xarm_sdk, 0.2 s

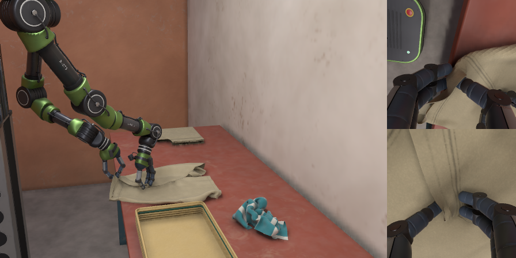R 467 16 820, 6 7 -100, 69 72 10, 20, tips 0 -20 145, 12 18 146, -12 18 146. L 342 84 843, 18 -6 -98, 97 15 17, 0, tips 0 6 142, 12 -8 145, -12 -8 145. Base. Camera 284 -1606 1539, 23 93 -28, 97 -24 0
right.set_servo_cartesian([466.6, 16.1, 819.6, 174.5, -0.1, 136.4])
right.set_gripper_position(137)
right.move_thumb(0.0, -19.6, 145.3)
right.move_index(11.5, 18.0, 146.2)
right.move_middle(-11.5, 17.5, 146.1)
left.set_servo_cartesian([342.3, 83.7, 843.0, 170.4, 4.6, 97.9])
left.set_gripper_position(0)
left.move_thumb(0.0, 5.5, 141.8)
left.move_index(11.5, -7.6, 144.8)
left.move_middle(-11.5, -8.2, 144.9)
base.move(0.0, 0.0, 0.0)

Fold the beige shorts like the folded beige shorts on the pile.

right.set_servo_cartesian([469.3, 18.2, 818.9, 174.0, -0.1, 136.4])
right.set_gripper_position(6)
right.move_thumb(0.0, -4.9, 139.2)
right.move_index(11.5, 6.9, 142.6)
right.move_middle(-11.5, 6.9, 142.5)
left.set_servo_cartesian([342.3, 83.9, 843.0, 170.4, 4.6, 98.0])
left.set_gripper_position(1)
left.move_thumb(0.0, -8.6, 134.3)
left.move_index(11.5, 5.2, 138.8)
left.move_middle(-11.5, 5.4, 138.7)
base.move(-0.2, 0.0, 0.0)
